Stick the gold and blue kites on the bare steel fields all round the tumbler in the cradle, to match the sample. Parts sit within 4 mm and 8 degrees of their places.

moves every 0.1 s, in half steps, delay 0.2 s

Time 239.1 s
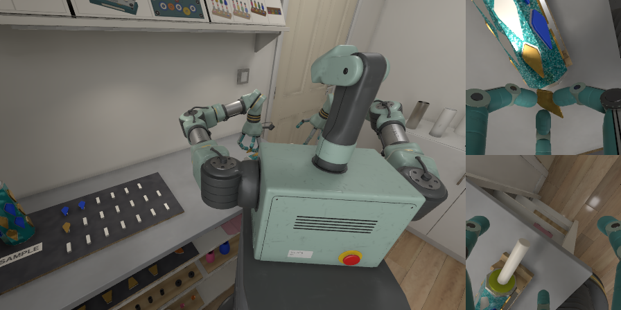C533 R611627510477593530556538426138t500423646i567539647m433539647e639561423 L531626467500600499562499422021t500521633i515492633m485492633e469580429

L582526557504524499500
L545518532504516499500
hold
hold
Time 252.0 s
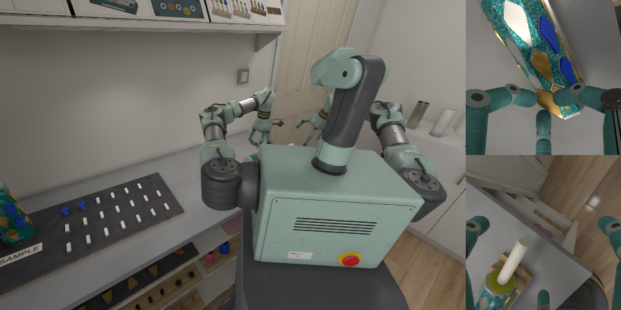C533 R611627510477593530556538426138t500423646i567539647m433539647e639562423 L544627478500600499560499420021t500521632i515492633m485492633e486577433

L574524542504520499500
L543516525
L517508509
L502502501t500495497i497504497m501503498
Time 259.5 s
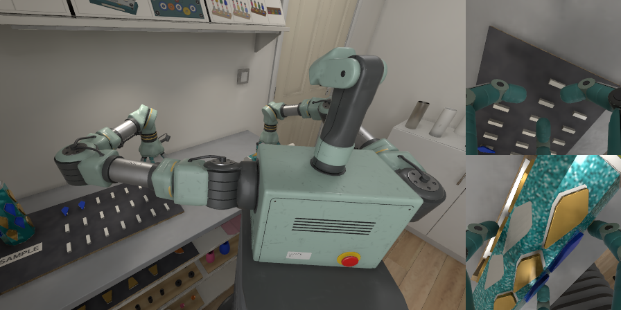C533 R552643475504600494561493421113t500435647i556532647m444532647e595562428 L423635427501600500600499503043t500530632i526485632m475485633e408578358

Rt500495500i496497500m499500500 L346524428501464502500
Rt500506500i498498500m502498500 L344530428501464502500
Rt500512501i494496500m506496500 L344534428501464502500
Rt500513501i491494500m511494500 L347542430501462502500
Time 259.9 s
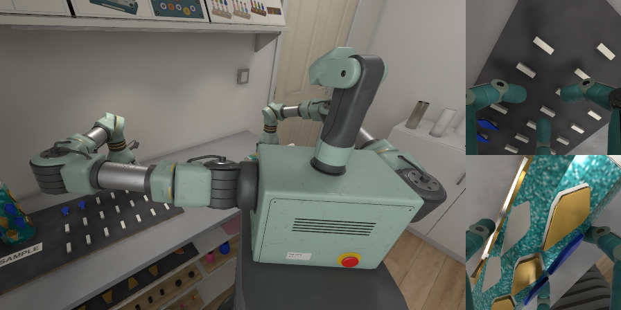C533 R552643475504600494561493421104t500429647i547528647m453527647e596562428 L398639415501600500597499523043t500530632i526485632m475485633e407573345

R501498498m510494499 L354550432501464502500
Rt500514499i488491498m512491498 L378562441501466502500
Rt500515499i489490498m510490498 L406566453501472502500
L443550471501482502500
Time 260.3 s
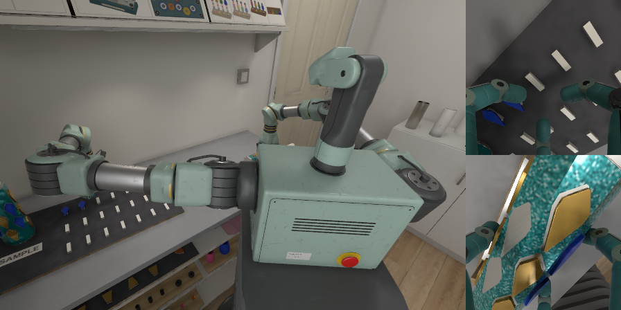C533 R552643475504600494561493421096t500436647i544528647m457527647e596562428 L373646404501600500590499543043t500530632i526485632m475485633e407573343

Ri491491499m510491499
hold
Ri491491499
L503498497
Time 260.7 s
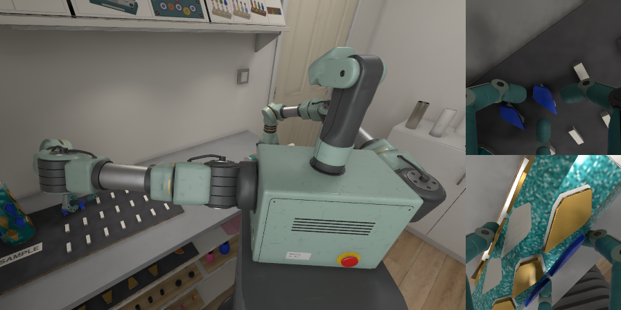C533 R552644475504600494561493421093t500437646i541528646m459527646e596562428 L360655398501600500585499553043t500530632i526485632m475485633e407576348

hold
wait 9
R503494495508500506500 L504502499t500494500i496502500m504503500
R505494494516500512500 L506508498501498502500
R506494494527500519500 L506508498i496502500m504502500
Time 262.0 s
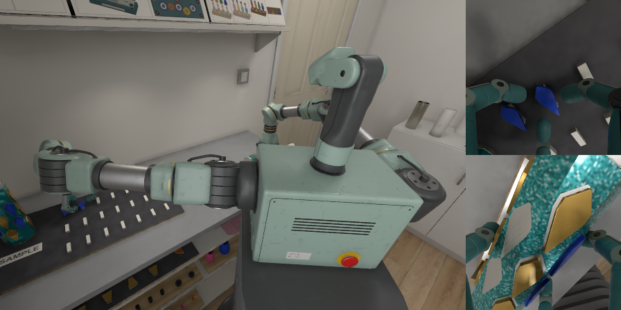C533 R552644475504600494561493421091t500436646i541528646m460527647e595563428 L360655398500600500584500554043t500530632i526485632m475485633e407576348

R506494494535500525500 Lt500497500i496503500m504502500
R506496494540500530500 L503498497500500500500t500498500i496503500m504502500
R504498493542500533500 Lt500497500i496503500m504502500
R504502493542500533500 Lt500497500i496502500m504502500
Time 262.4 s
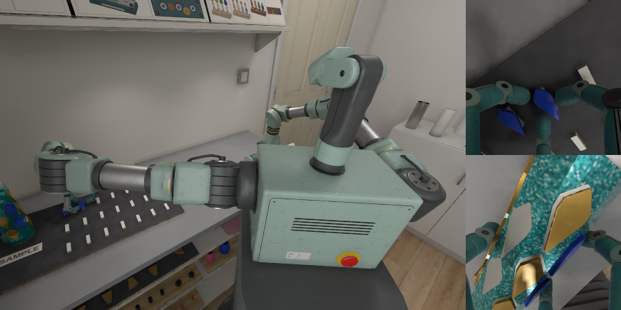C533 R553644475496600506561507421091t500437646i540528647m461527647e605559428 L360657398500600500584500554033t500524632i521488632m479488633e407576348

R501504491542500533500 Lt500497500i496502500m504502500
R501506491542500533500 Lt500497500i496502500m504503500
R501508491539498532500 Lt500496500i500499500m500501500
R501512491537498531500 Lt500501500i499501499m501501499
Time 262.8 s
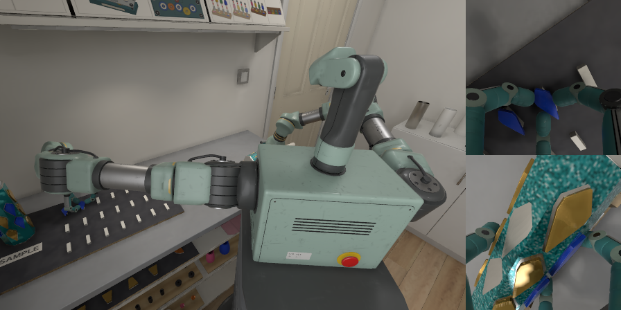C533 R553645476479593529557536426091t500437646i540528647m461528647e620556427 L360657398500600500584500554024t500520633i517490633m483490633e407577348

R500512494533498527500 Lt500499498i496503497m504503497
R500508494525500520500 Lt500497497i493505495m507505495
Rt500514501 Lt500494497i492505496m507505496
hold
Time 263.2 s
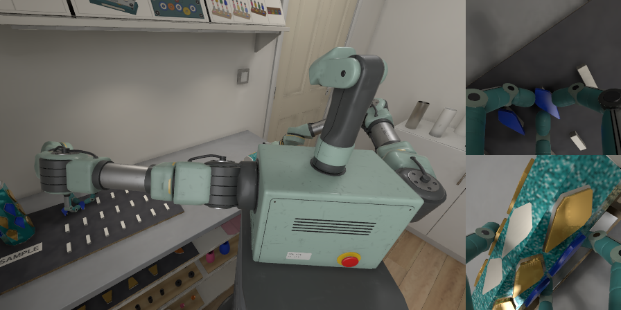C533 R552646475464581547549559436091t500437646i540528647m461527647e631563426 L361657398500600500584500554022t500520633i516490633m485491633e407577349

R501498498 Lt500493496i494505496m505504497
Li496506496
Lm503504498
hold
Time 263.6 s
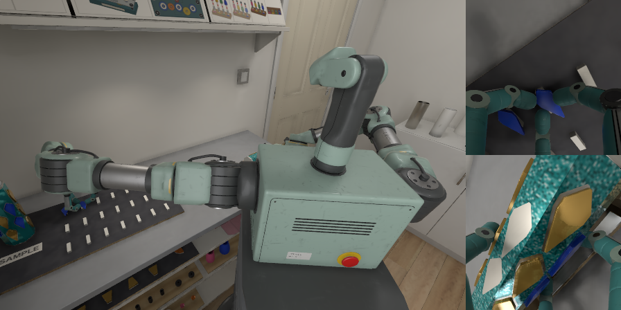C533 R552647475461576552546565440090t500436646i540528647m461527647e634567426 L361657398500600500584500554019t500521633i513490632m487491632e407577349

hold
hold
Li497507497m502505498
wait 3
R503498497i492492499m508492499 L509476501500502500500
Rt500509501i498495500m502495500 L521452506500508500500
Rt500498502i512503502m487503502 L551428518500516500500t500492495i498508497m501505499
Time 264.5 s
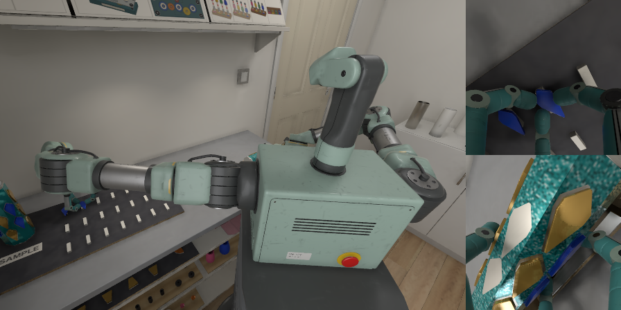C533 R552647475461576552546565440090t500436646i540528646m461527647e634567426 L360657398500600500584500554019t500521633i513491632m488492632e407577349

Rt500490502i524510501m475510501 L585416531500526500500
R503496497t500487500i526511499m473511499 L616418544500532500500e499484469
R503492495i518508497m481509497 L633426553500536500500
R510482484i513508497m487508497 L645438558500538500500
